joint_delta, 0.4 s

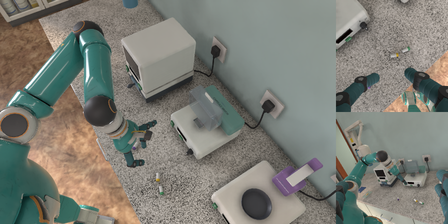R joints 47 64 25 140 -60 56 -67, 276 -114 454, 22 97 -7, 93 -23 -27, 126, tips 0 -75 146, 12 74 147, -12 74 147. L joints 74 96 -39 138 -86 86 -26, 377 280 203, 35 0 -94, 0 -100 0, 75, tips 0 27 145, 12 -102 129, -12 -26 147. Torso joints 467. Camera 527 43 911, -14 48 -87, 97 24 -2

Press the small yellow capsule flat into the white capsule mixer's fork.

R503503503499503500504500 L426387410491299499531499t500500500i500498499m500500500
